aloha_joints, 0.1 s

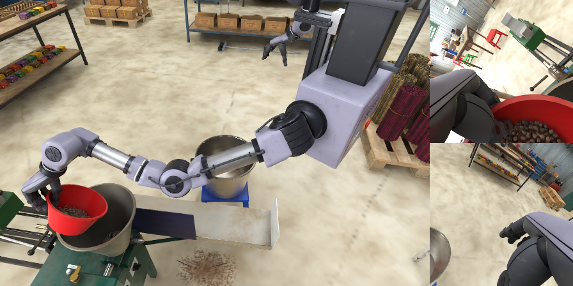R joints 43 55 126 -116 115 -148, 410 -307 1154, 0 0 -100, 100 0 0, 96, tips 15 -12 123, 26 105 124, 5 106 125, -16 106 122, -40 102 103. L joints 51 46 55 8 -81 0, 517 756 1037, -24 23 -94, -81 -59 6, 0, tips 16 -37 124, 21 -50 125, 5 -50 125, -11 -45 120, -28 -48 109. Torso joints 421. Base. Camera -155 740 1698, 49 -54 -69, -74 -67 -1
[0.890, 0.797, 0.965, 0.146, -1.411, 0.004, 0.00, 0.016, -0.037, 0.124, 0.021, -0.050, 0.125, 0.005, -0.050, 0.125, -0.011, -0.045, 0.120, -0.028, -0.048, 0.109, 0.755, 0.952, 2.199, -2.032, 2.010, -2.584, 1.00, 0.015, -0.012, 0.123, 0.026, 0.105, 0.124, 0.005, 0.106, 0.125, -0.016, 0.106, 0.122, -0.040, 0.102, 0.103, 0.421, 0.000, 0.000, 0.000]

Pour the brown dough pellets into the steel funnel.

[0.916, 0.772, 0.879, 0.000, -1.215, -0.016, 0.00, 0.019, -0.065, 0.111, 0.020, -0.032, 0.117, 0.005, -0.042, 0.121, -0.011, -0.043, 0.119, -0.028, -0.048, 0.109, 0.755, 0.953, 2.199, -2.031, 2.009, -2.583, 1.00, 0.015, -0.012, 0.123, 0.026, 0.105, 0.124, 0.005, 0.106, 0.125, -0.016, 0.106, 0.122, -0.040, 0.102, 0.103, 0.421, 0.000, 0.000, 0.000]
